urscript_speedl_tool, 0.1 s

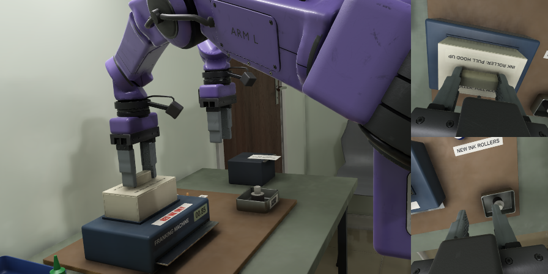R 26 160 943, 0 100 0, 50 0 87, 39. L -145 203 781, 0 100 1, 47 0 88, 55. Base. Camera 1154, -1 17 99, 100 7 0

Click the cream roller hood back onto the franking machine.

speedl(in_tool([0.000, 0.000, 0.000, 0.00, 0.00, 0.00]), a=5) # right
rq_move(148) # right
speedl(in_tool([0.001, 0.002, 0.010, 0.01, -0.04, -0.01]), a=5) # left
rq_move(76) # left
set_base([0.000, 0.000, 0.00])
